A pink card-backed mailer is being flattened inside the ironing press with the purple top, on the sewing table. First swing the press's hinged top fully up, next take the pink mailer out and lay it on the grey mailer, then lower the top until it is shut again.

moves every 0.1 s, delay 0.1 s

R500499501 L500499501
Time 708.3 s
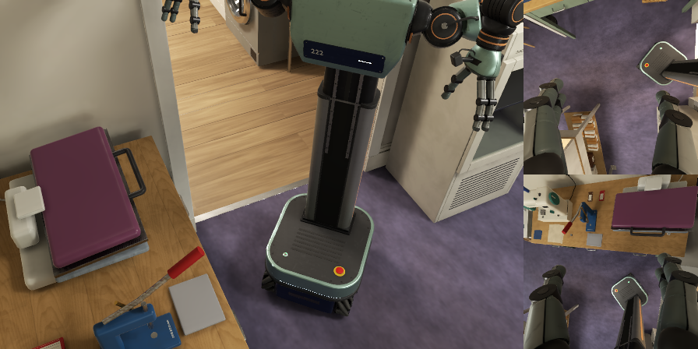C548 R445664524480588457446527580126t500425646i512574647m488574647e441644621 L609686467486596478479519596126t500575645i512426647m488426647e685644520

R500502501e500503500 L500502501e500503500
R501508501e500509500 L500508501e501511499
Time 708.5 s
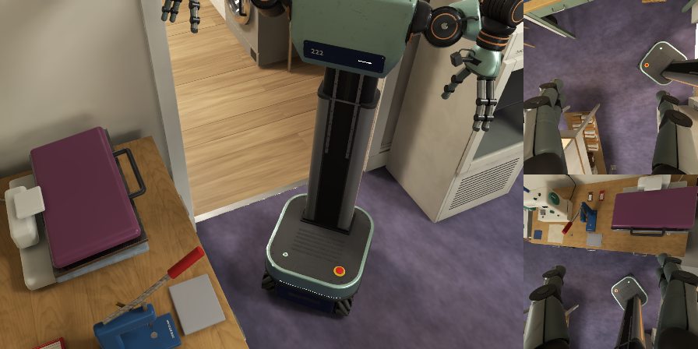C548 R445664524480588457446527580126t500425646i512574647m488574647e441644621 L609686467486596478479519596126t500575645i512426647m488426647e684643520

R501517501e498519499 L501517501e501521497
R501523501e494529497 L501524501e502531494
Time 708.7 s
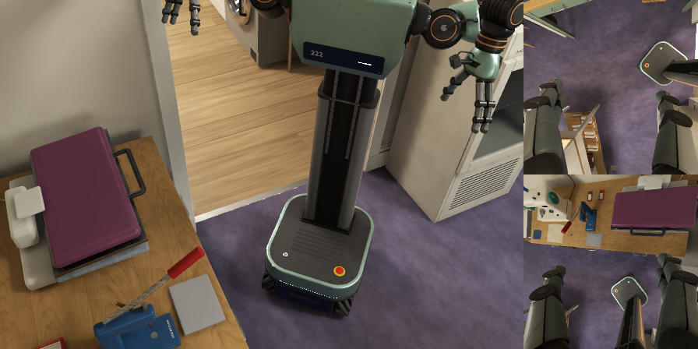C548 R445667524480588457446527580126t500425646i512574647m488574647e441645621 L609688467486596478479519596126t500575645i512426647m488426647e685645519

R500527501e490536494 L501526501e504539489
R500524500e492532495 L500524500e503534491
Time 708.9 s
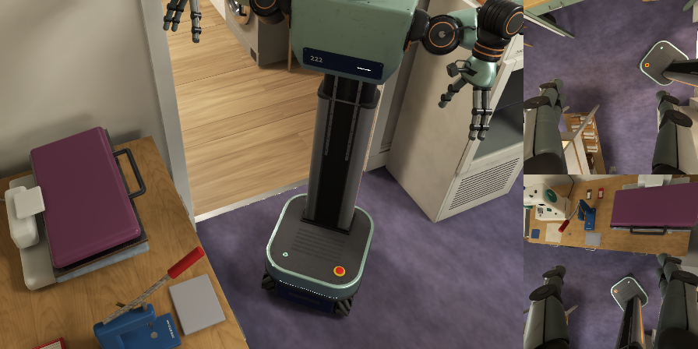C548 R445672525481588457446527580126t500425646i512574647m488574647e439652620 L609694467486596478479519596126t500575645i512426647m488426647e685652518

R500521501e497524498 L501521500e501525497
R500519502e503517502 L501519501e499517503
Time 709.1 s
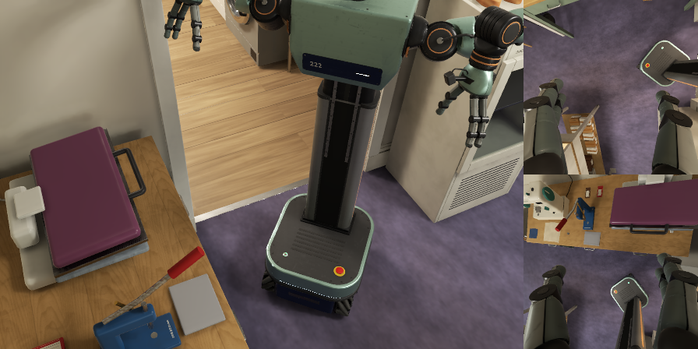C548 R445677524481588457446527580126t500425646i512574647m488574647e437659619 L609699467485596478479519596126t500575645i512426647m488426647e686660516

R500518502e507513505 L501517502e498511508
R501513502e514503509 L501513502e495500515
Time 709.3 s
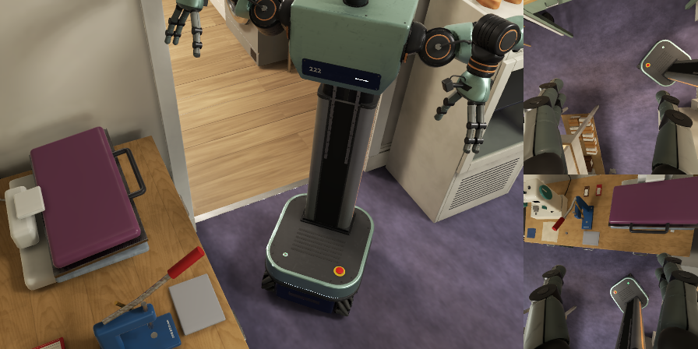C548 R445682524480588457446527580126t500425646i512574647m488574647e437663619 L609703467486596478479519596126t500575645i512426647m488426647e686664516

hold
hold
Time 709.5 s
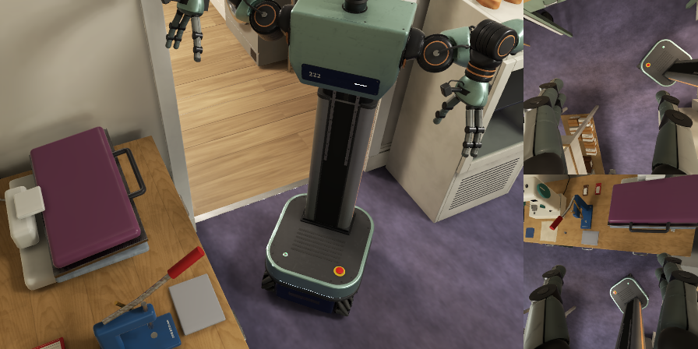C548 R445684524480588457446527580126t500425646i512574647m488574647e440664620 L609706467486597478479519596126t500575645i512426647m488426647e685664519

hold
hold
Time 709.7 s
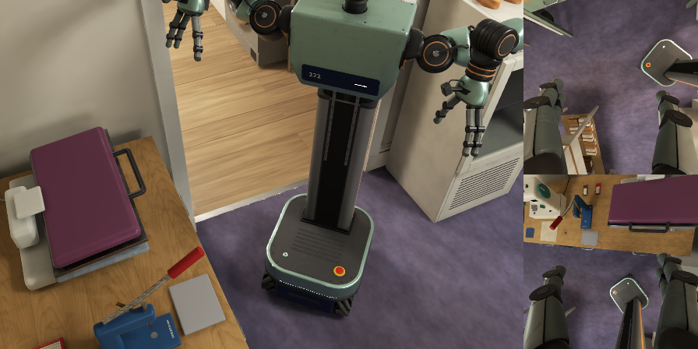C548 R445684525480588457446527580126t500425646i512574647m488574647e441663621 L609705467486596478479519596126t500575645i512426647m488426647e684663520

hold
R498505491499504494500t500505500i500495500m500495500
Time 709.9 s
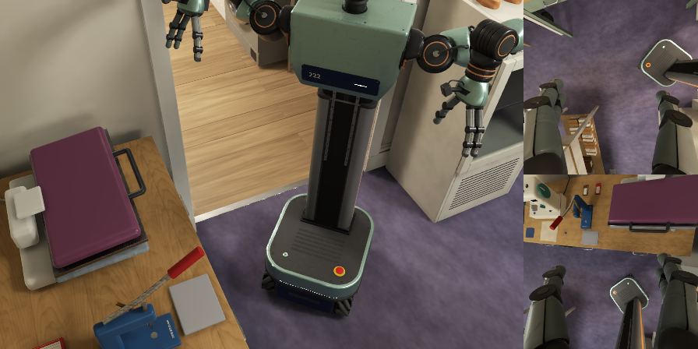C548 R445684524480588457446527580126t500425646i512574647m488574647e441664621 L609706467486596478479519596126t500575645i512426647m488426647e685664520

R495511480497508488500t500512500i500488500m500488500
R492517470497512483500t500511500i500489500m500489500
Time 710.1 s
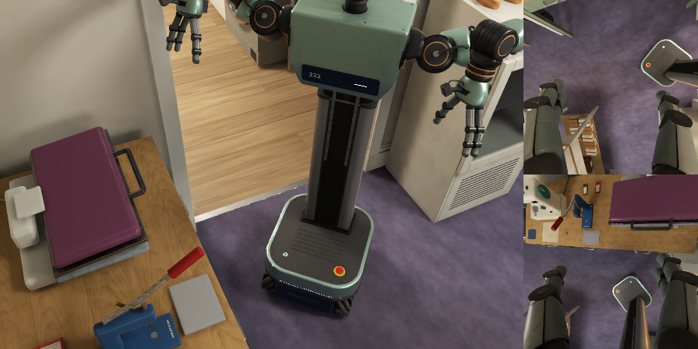C548 R445686522484589457451531582125t500428646i512570647m488570647e440664620 L609706467486596478479519596126t500575645i512426647m488426647e685664520

R489521464496514480500t500510499i500490499m500490499
R488525461495516477500t500507500i500489500m500489500
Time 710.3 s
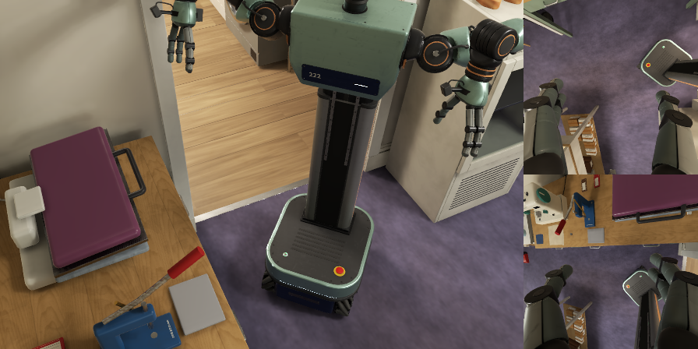C548 R443690515492589456464538585108t500437646i512562647m488562647e438663616 L609706467486596478479519596126t500575645i512426647m488426647e685664520

R488526461494517476500t500506500i500489500m500489500
R487527462494517477500t500505500i500488500m500488500
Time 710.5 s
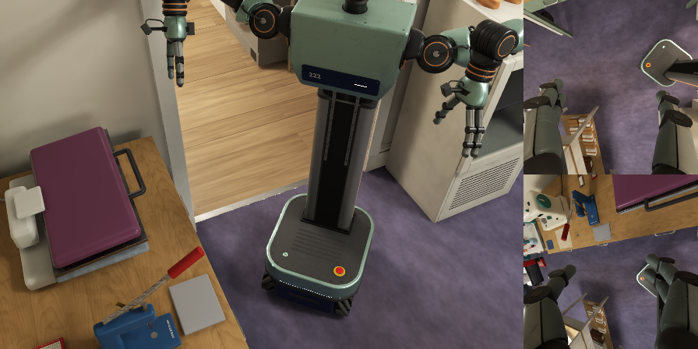C548 R441695506502588453481547587097t500441646i512555647m488555647e434665611 L609706467486596478479519596126t500575645i512426647m488426647e684664520

R488527463493517477500t500506500i500489500m500489500
R489528464493517477500t500507500i500489500m500489500
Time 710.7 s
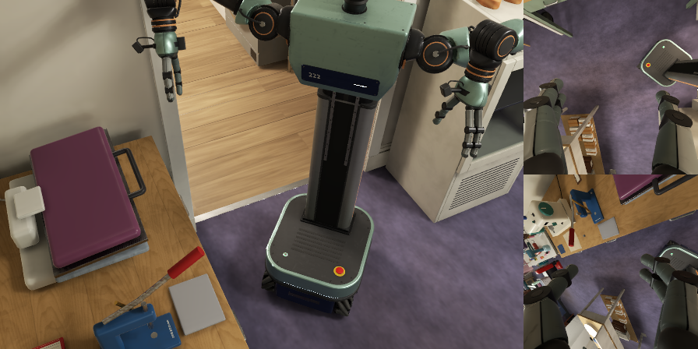C548 R438701498510585449500552586086t500444646i512548647m488548647e431667607 L609706467486596478479519596126t500575645i512426647m488426647e685664520

R488529466492517477500t500508500i500488500m500488500
R488529469492517478500t500509500i500488500m500488500
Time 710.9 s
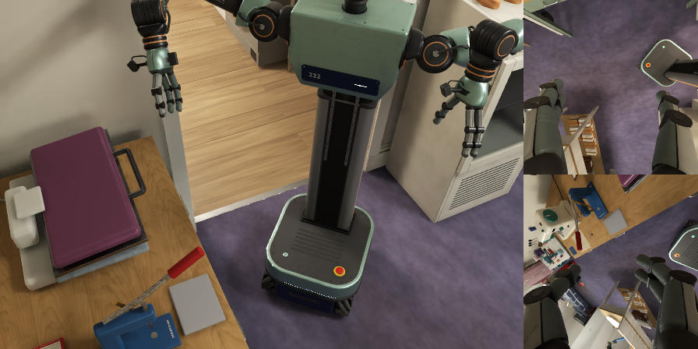C548 R435708490518580443520554582076t500449646i512542647m488542647e429670603 L609706467486596478479519596126t500575645i512426647m488426647e685664520

R488529471492518478500t500509500i500495500m500495500
R488530473492518477500t500509500i500495500m500495500
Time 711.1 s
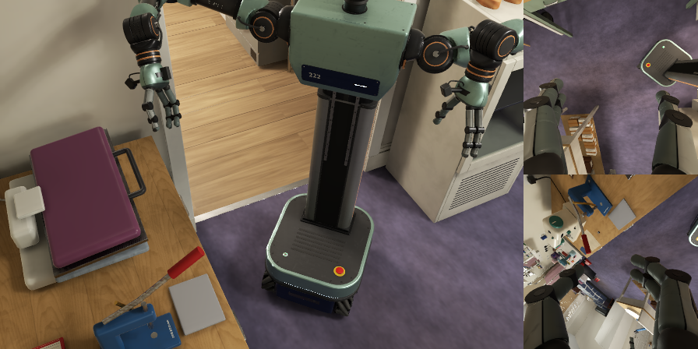C548 R433714483523573436539553575063t500454646i512535647m488535647e426676600 L609706467486596478479519596126t500575645i512426647m488426647e685664520

R490529476491518478500t500509500
R490529479490518478500t500501499
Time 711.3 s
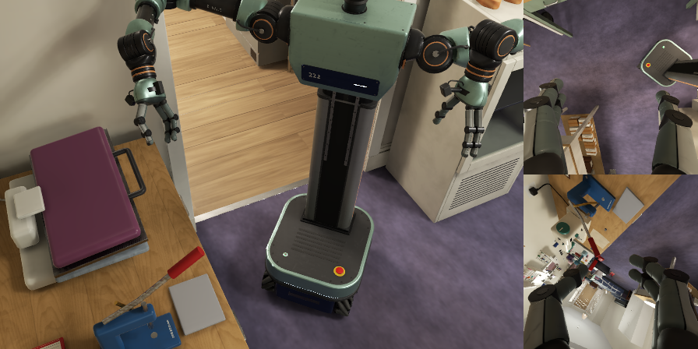C548 R430720477526565429557549566056t500460646i512533647m488533647e425680599 L609706467486596478479519596126t500575645i512426647m488426647e685664520

R490528482490518479500t500509498i500491498m500491498e497523497
R490529486491519479500t500505500i500499500m500499500e499525500
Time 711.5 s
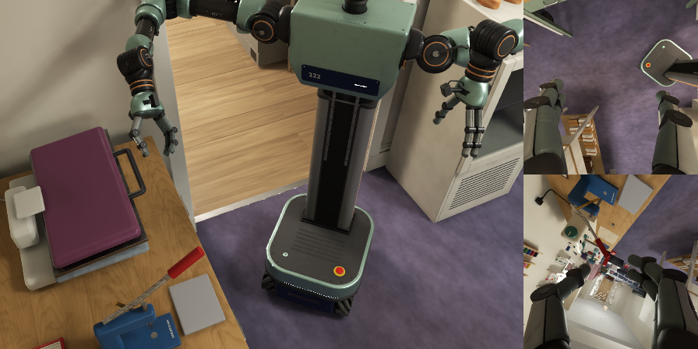C548 R428726473526555421572543554052t500462645i512531647m488531647e423688598 L609706467486596478479519596126t500575645i512426647m488426647e685664520

R491528490491519479500
R493527493489519478500t500501501e503528505
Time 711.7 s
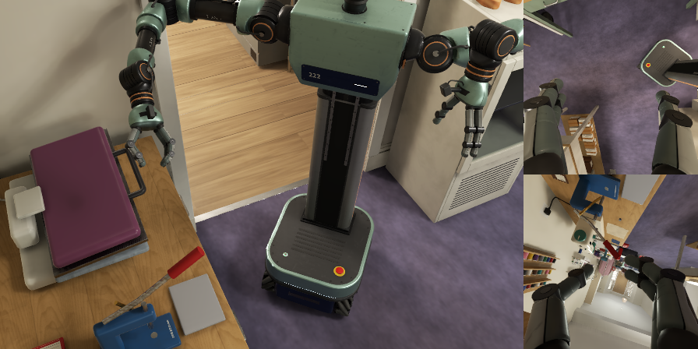C548 R425732470522547414585534541044t500467645i512528646m488528646e423692598 L609706467486596478479519596126t500575645i512426647m488426647e685664520

R492527497489521478500t500501500e504523507
R492527502490522479500e505526508
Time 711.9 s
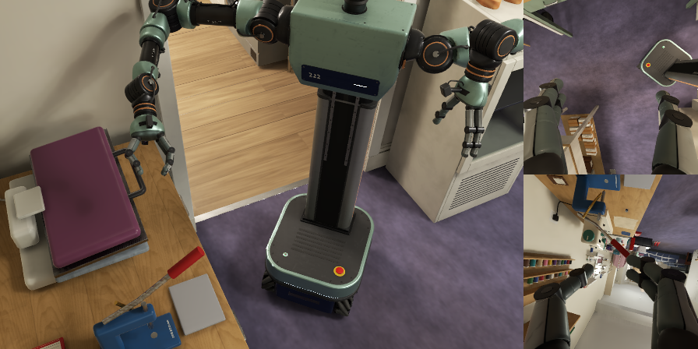C548 R423738468517536408594522526046t500467646i512530647m488530647e423700599 L609706467486596478479519596126t500575645i512426647m488426647e685664520

R493525506490522479500
R493523509491520481500
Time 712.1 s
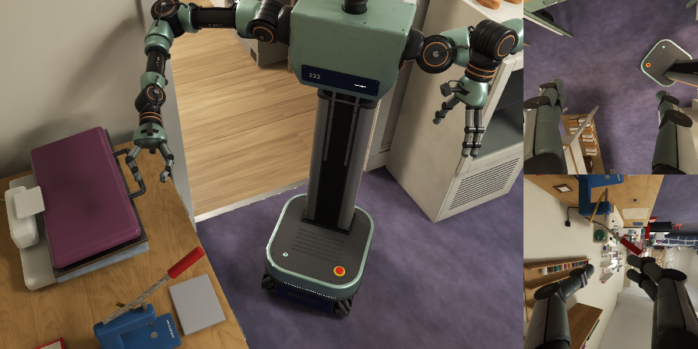C548 R421744468506527404599508509045t500468645i512530647m488530647e425705601 L609706467486596478479519596126t500575645i512426647m488426647e684664520

R494519512491519482500e512531512 Le501502498
R496518514491520481500
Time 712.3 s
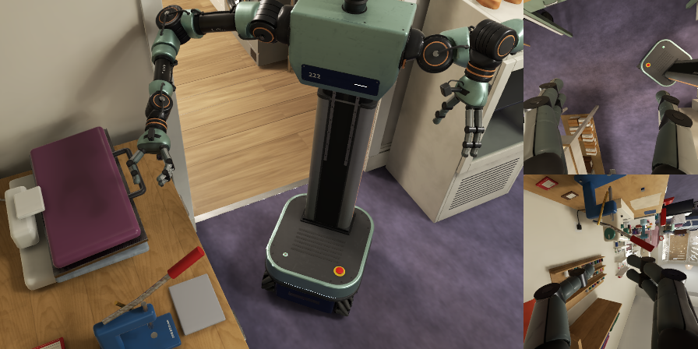C548 R419749470495521402600494494045t500468645i512530647m488530647e427714603 L609706467486596478479519596126t500575645i512426647m488426647e685664520

R497518516491521480500
R495518519491521480500
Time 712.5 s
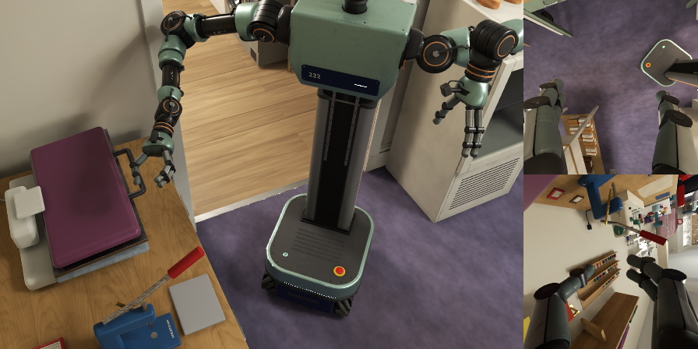C548 R418753473484516403596479480045t500468645i512530647m488530647e430720606 L609706467486596478479519596126t500575645i512426647m488426647e685664520

R495518521491522480500
R496517522491522480500
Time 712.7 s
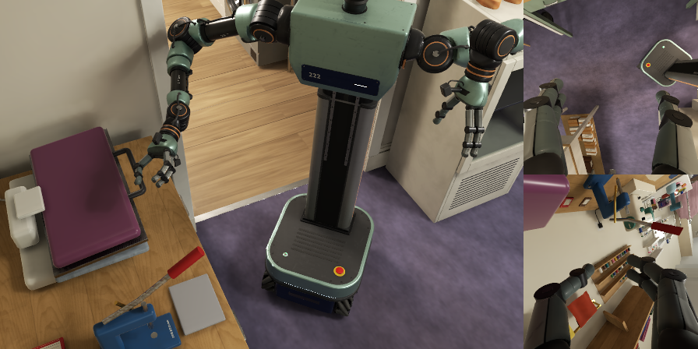C548 R417757477471513405587464468045t500468645i512530647m488530647e434727609 L609706467486596478479519596126t500575645i512426647m488426647e685664520

R496517522492522480500
R496516522492523480500
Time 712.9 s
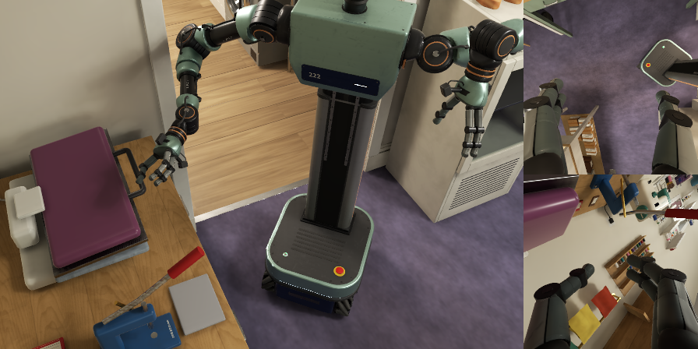C548 R415761482457512410575449457045t500468645i512530647m488531647e440735611 L609706467486596478479519596126t500575645i512426647m488426647e685664520

R497515522491523480500
R497515522491522480500
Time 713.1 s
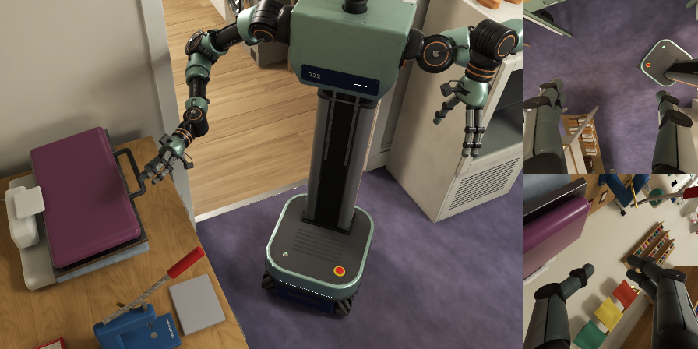C548 R414764487445515418558436449045t500468645i512531647m488531647e446742613 L609706467486596478479519596126t500575645i512426647m488426647e685664520

R496515522492522480500
R496516522492523480500
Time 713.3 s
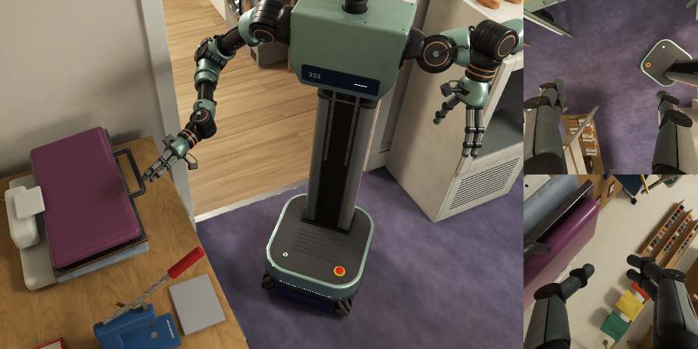C548 R413768491435518426540426446045t500468645i512531647m488531647e453748614 L609706467486596478479519596126t500575645i512426647m488426647e685664520

R497516522492524481500
R497516521492523481500
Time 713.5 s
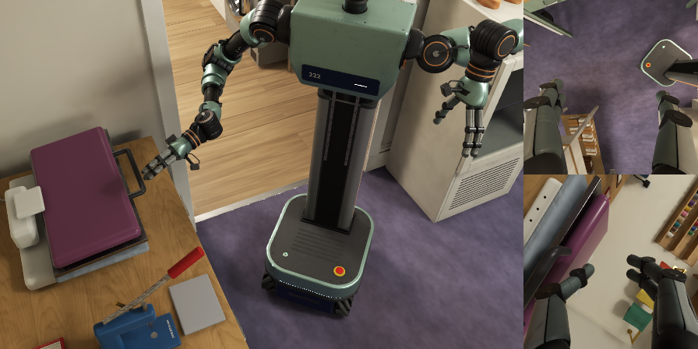C548 R412772496426524437519418446045t500468645i512531647m488531647e459754613 L609706467486596478479519596126t500575645i512426647m488426647e685664520

R497515519492523482500
R497515517493522483500
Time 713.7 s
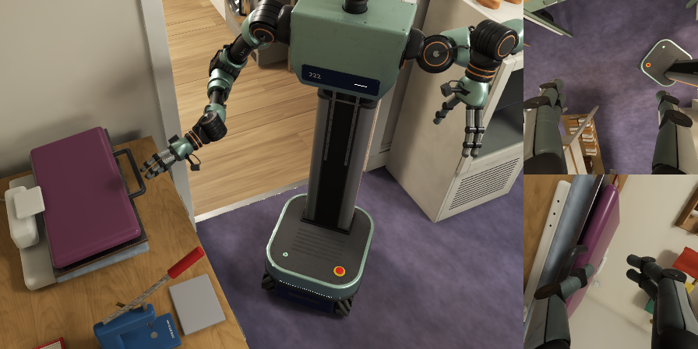C548 R412775501420532448499414449045t500468645i512531647m488531647e465758611 L609706467486596478479519596126t500575645i512426647m488426647e685664520

R497514515493520484500
R497514513494519485500
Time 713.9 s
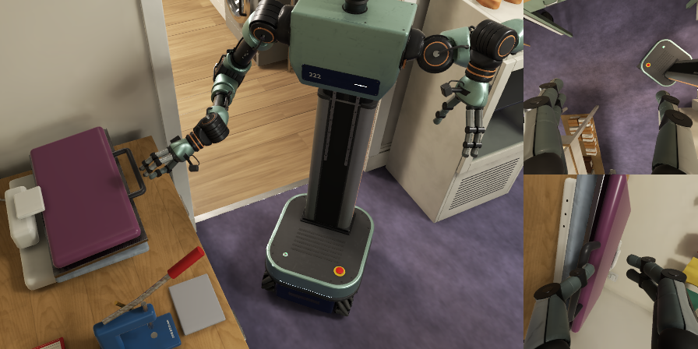C548 R411779504418539459481413455045t500468645i512531647m488531647e468762607 L609706467486596478479519596126t500575645i512426647m488426647e685664520

R496513511495517487500
R496512508496515490500
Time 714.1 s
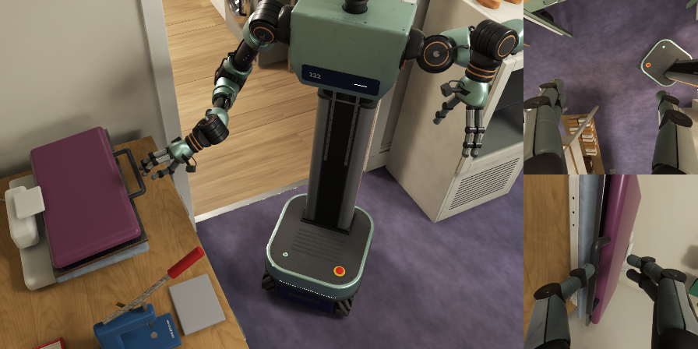C548 R411782507417546469466414462045t500468645i512531647m488531647e470764604 L609706467486596478479519596126t500575645i512426647m488426647e685664520

R496511507496513491500
R494511506497511492500
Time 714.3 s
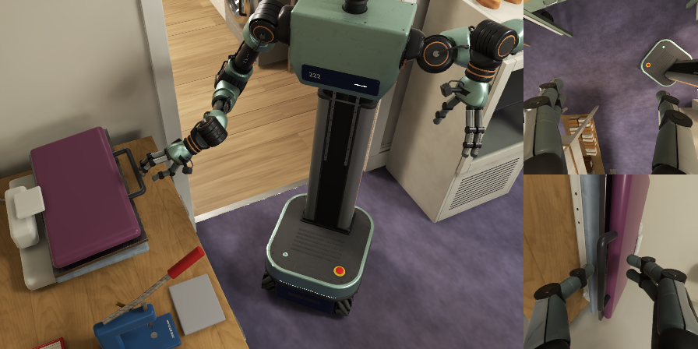C548 R410785508418551476457415469045t500468645i512531647m488531647e470765601 L609706467486596478479519596126t500575645i512426647m488426647e685664520

R492511504498509494500
R490509501499505497500
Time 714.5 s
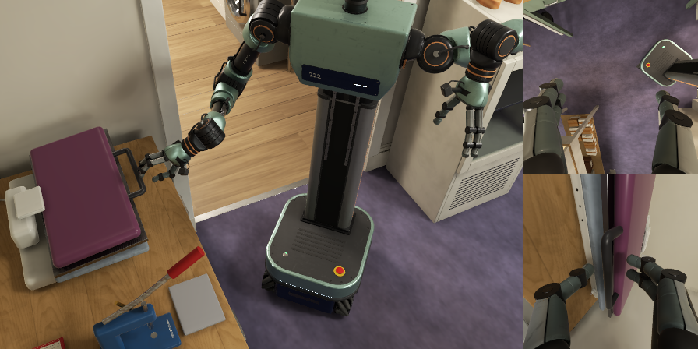C548 R408787510419555481450417474045t500468645i512531647m488531647e470766599 L609706467486596478479519596126t500575645i512426647m488426647e685664520

R491507499
R493504500
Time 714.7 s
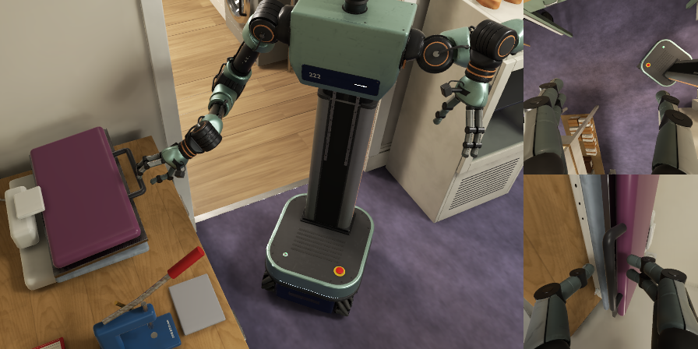C548 R406789509419557483448418476045t500468645i512531647m488531647e469766597 L609706467486596478479519596126t500575645i512426647m488426647e685664520

hold
hold
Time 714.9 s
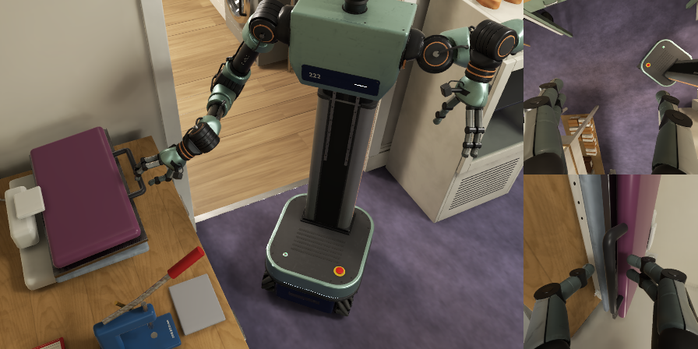C548 R405790509419556483448418476045t500468645i512531647m488531647e468766597 L609706467486596478479519596126t500575645i512426647m488426647e685664520

hold
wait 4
R495502500t500506500i500494500m500494500
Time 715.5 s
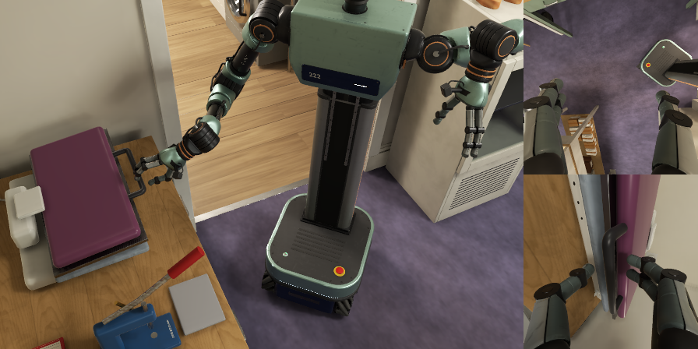C548 R405790509419556483448418476045t500468645i512531647m488531647e468765597 L609706467486596478479519596126t500575645i512426647m488426647e685664520

R490505499t500512500i500488500m500488500
R488506499t500512500i500487500m500487500
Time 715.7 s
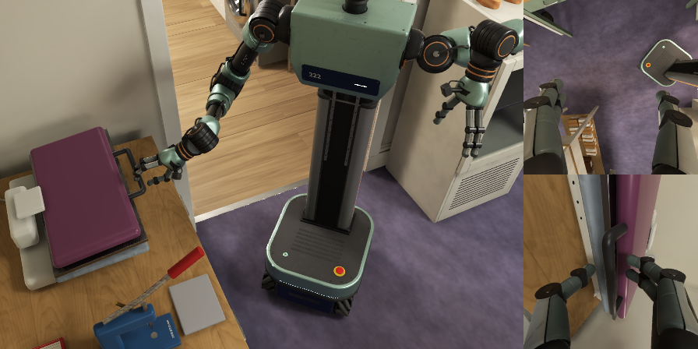C548 R404791509419556483448418476040t500471645i512528647m488528647e467765597 L609706467486596478479519596126t500575645i512426647m488426647e685664520

R490506499t500512500i500487500m500487500
R493504499t500502499i500498499m500498499
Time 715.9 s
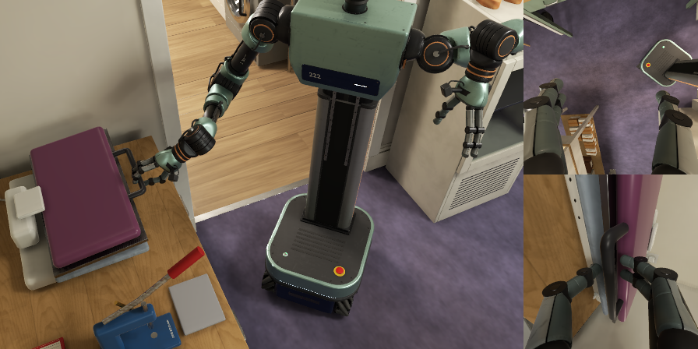C548 R401792509419556483448418476023t500479645i512519647m488519647e466765596 L609706467486596478479519596126t500575645i512426647m488426647e685664520

R496500500t500508497i500494497m500494497
R499491501t500516493i500488495m500488495
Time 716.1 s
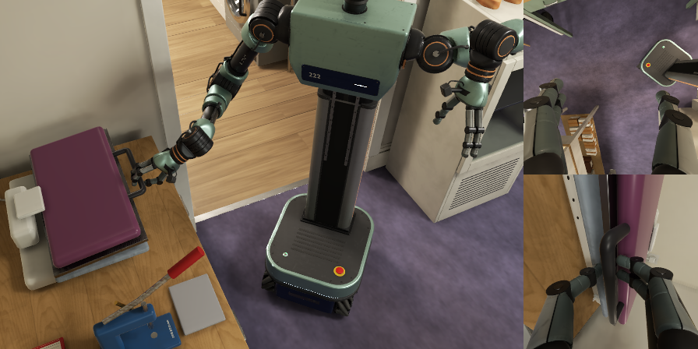C548 R400793508419556483448418476017t500482645i512516646m488516646e465765596 L609706467486596478479519596126t500575645i512426647m488426647e685664520

R499481501500500499500t500521491i500483494m500483494
R498467500500500498500t500522491m500487496
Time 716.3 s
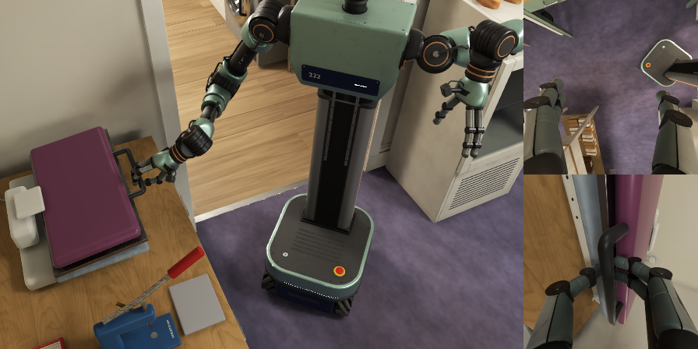C548 R400793508420557483447419476011t500481645i512509644m488510644e464764596 L609706467486597478479519596126t500575645i512426647m488426647e685664520

R496452498500499499500i500492497
R493443497501499499500t500525489
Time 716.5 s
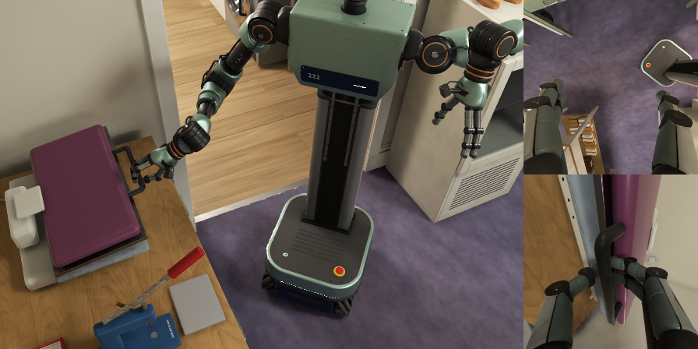C548 R399787508421559483445420476010t500480646i512506643m488507644e461762596 L608706466486597478479519596126t500575645i512426647m488426647e685664520

R489442495501500498500
R485443493501500498500
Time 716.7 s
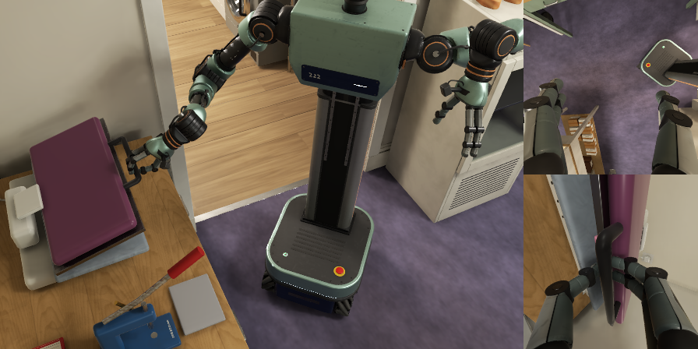C548 R398776508422561484444421474010t500480646i512507644m488508644e453757596 L609706467486596478479519596126t500575645i512426647m488426647e685664520

R482444492501500498500i500492496m500491495
R480444491501500498500t500523490i500493497
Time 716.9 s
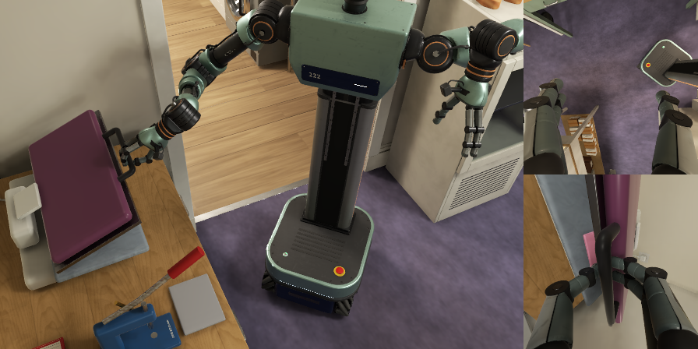C548 R395766506424563484442423474008t500481646i512506643m488507644e445750593 L609706467486596478479519596126t500575645i512426647m488426647e685664520

R477445490501500498500i500494497m500492496
R474447489501500499500
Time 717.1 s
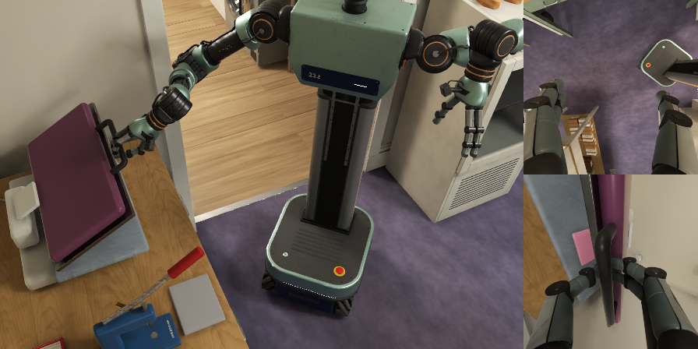C548 R391756504425565485440425473007t500481645i512505643m488506644e438744590 L609706467486596478479519596126t500575645i512426647m488426647e685664520

R471449488501500499500
R469453487501500498500
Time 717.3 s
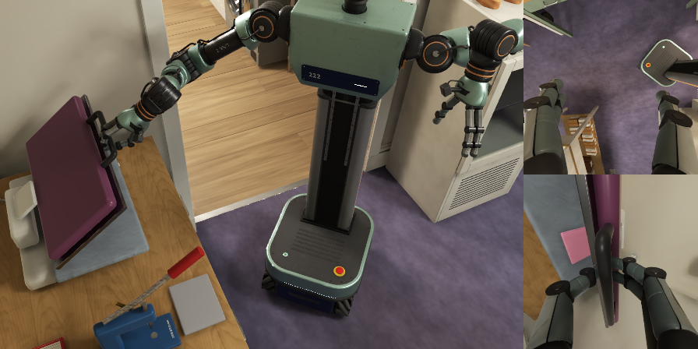C548 R385746502426566486439426472006t500482645i512504643m488506643e434740584 L609706467486596478479519596126t500575645i512426647m488426647e685664520

R468455486500500498500
R468459486500500499500
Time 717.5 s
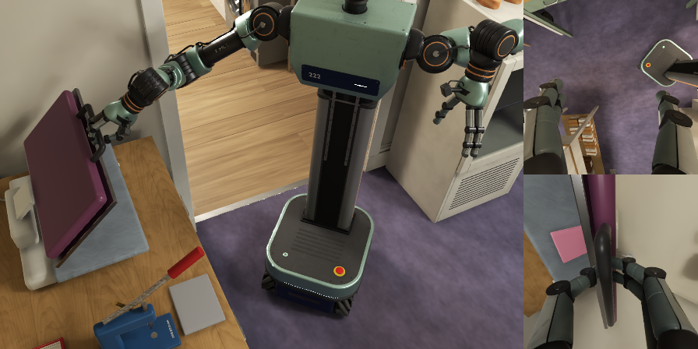C548 R379738499428568487437428471005t500483645i512504642m488506643e433738577 L609706467486596478479519596126t500575645i512426647m488426647e685664520

R472467488500500499500
R478474491
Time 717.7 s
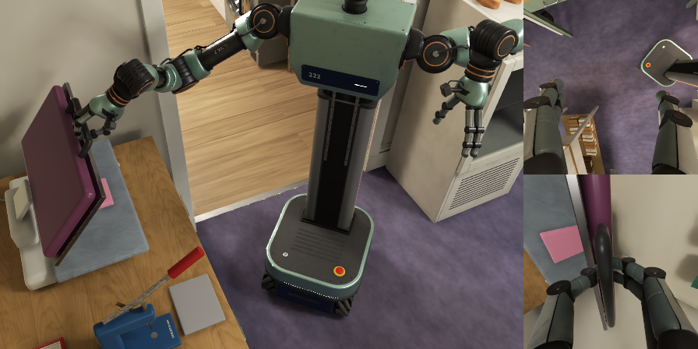C548 R373731496429570487436429471003t500484644i512503642m488506643e432736569 L609706467486596478479519596126t500575645i512426647m488426647e685664520

R484479494500500501500t500518492
R491486497m500493496
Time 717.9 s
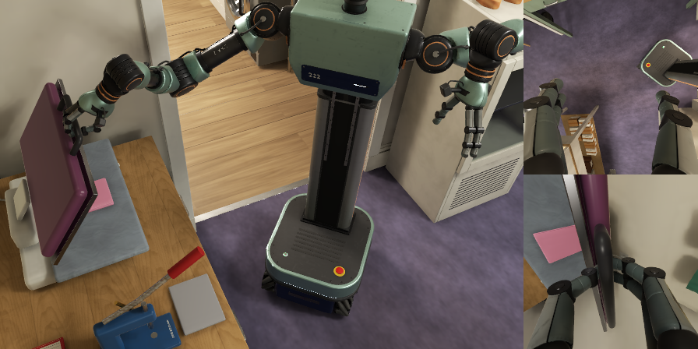C548 R369727494430570487435430471001t500485644i512503642m488505643e432734563 L609706467486596478479519596126t500575645i512426647m488426647e685664520

hold
Ri500498499
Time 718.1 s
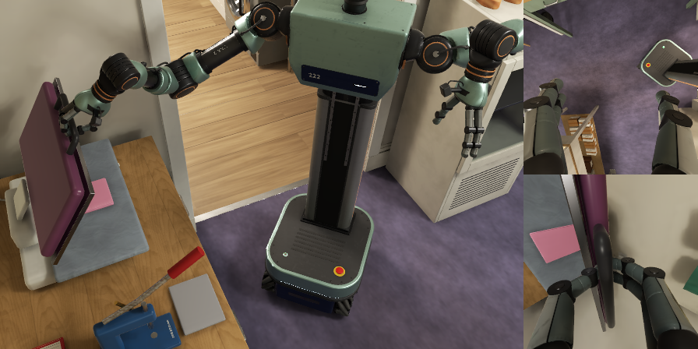C548 R368727494430570488435430470001t500485644i512502641m488505642e432733560 L609706467486596478479519596126t500575645i512426647m488426647e685664520

R499492500499500501500m500494497
hold
Rt500513495m500495498
R501493502t500505499i500499500m500498500
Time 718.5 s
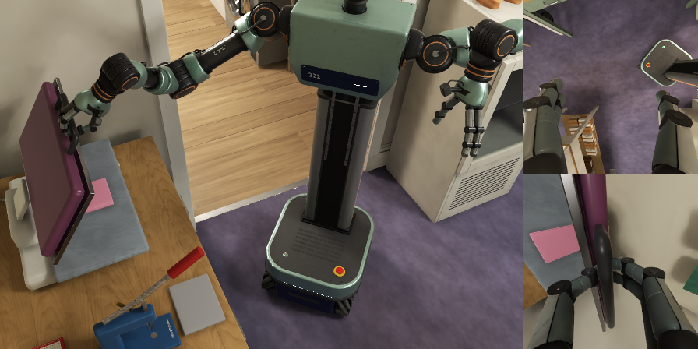C548 R368727494430570487435430470001t500485644i512502641m488504642e432733560 L609706467486596478479519596126t500575645i512426647m488426647e685664520

R503493504t500499500i500501500m500501500
R504495504t500499499i500502500m500502499
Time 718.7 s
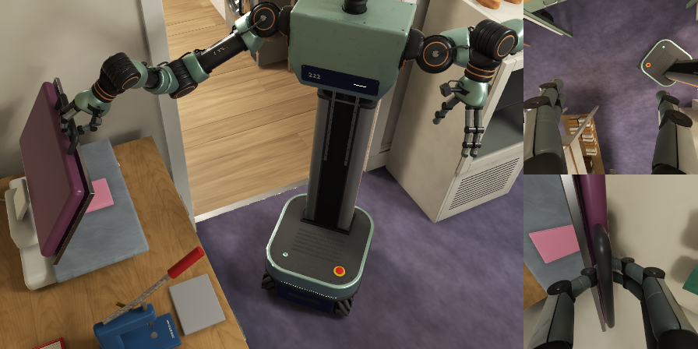C548 R368726494430570487435430470003t500483645i512502642m488505643e432733560 L609706467486597478479519596126t500575645i512426647m488426647e685664520

R506495505t500498499i500503500m500503500
R511491505t500498499i500504500m500504500
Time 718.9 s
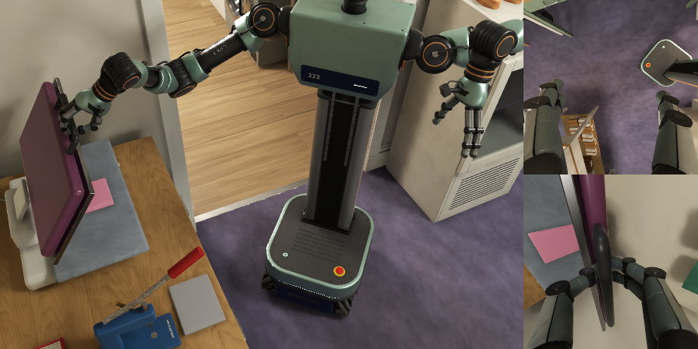C548 R368726494429570487436429471007t500481645i512504642m488507643e432733561 L608706466486597478479519596126t500575645i512426647m488426647e685664520

R516486505499500500500t500488500i500517502m500518502
R523486506496502502500t500478499i500528502m500525502
